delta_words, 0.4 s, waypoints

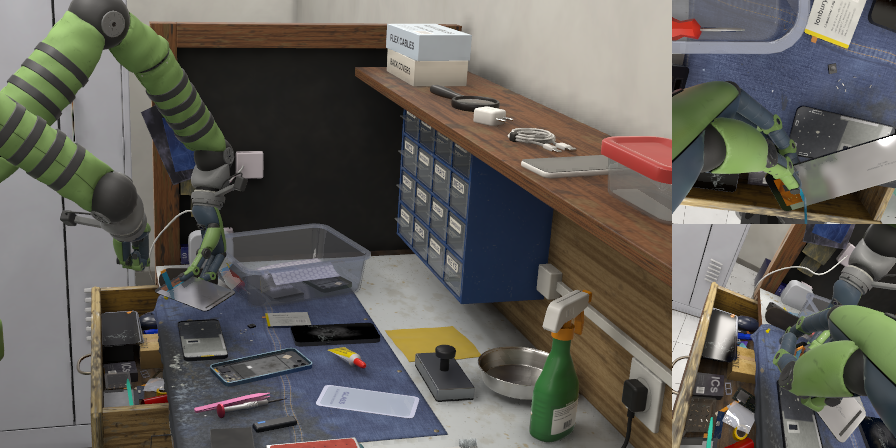R -328 636 1603, 2 98 18, 12 -18 98, 0, tips 35 91 109, 29 118 144, 5 30 68. L -257 669 1738, -37 49 -79, -35 -86 -37, 0, tips 15 -34 146, 23 -48 144, 6 -48 144. Camera 759, 1 30 95, 100 -3 0

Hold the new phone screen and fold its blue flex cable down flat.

R right 0t500500500m500500500 L right 29 up 2 near 14 tipaway 4 cw 18 tipright 3t501486499i498509496m500505498
